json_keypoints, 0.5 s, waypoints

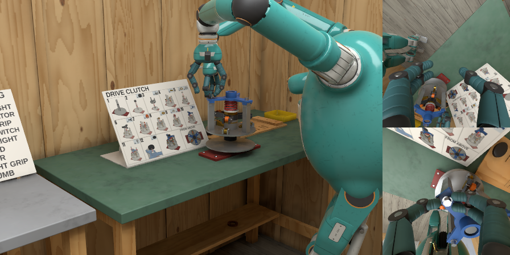R 507 -41 228, -3 1 -100, 3 -100 -1, 17, tips 0 -18 129, 12 17 130, -12 17 131. L 408 239 316, 1 0 -100, 95 33 1, 50, tips 0 34 145, 12 -33 147, -12 -33 146. Base. Camera -167 1655 604, 39 -88 -26, -91 -41 -1
{"right": {"points": [510.5, -42.6, 348.2, 506.1, -23.0, 228.5, 507.3, -60.0, 228.1], "thumb": [0.0, -17.5, 129.2], "index": [11.5, 16.5, 130.4], "middle": [-11.5, 16.6, 130.6]}, "left": {"points": [407.2, 239.2, 436.4, 440.9, 250.3, 316.6, 375.1, 227.6, 316.2], "thumb": [0.0, 33.7, 145.3], "index": [11.5, -32.9, 146.6], "middle": [-11.5, -32.9, 146.4]}, "base": [0.0, 0.0, 0.000]}

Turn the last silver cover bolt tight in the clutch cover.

{"right": {"points": [504.3, -41.2, 349.6, 487.4, -34.6, 229.5, 520.4, -50.8, 229.6], "thumb": [0.0, -16.9, 129.2], "index": [11.5, 16.3, 130.5], "middle": [-11.5, 16.8, 130.6]}, "left": {"points": [407.1, 239.4, 436.4, 441.0, 250.6, 316.6, 374.9, 227.7, 316.2], "thumb": [0.0, 34.0, 145.3], "index": [11.5, -33.4, 146.6], "middle": [-11.5, -33.2, 146.4]}, "base": [0.0, 0.1, 0.000]}
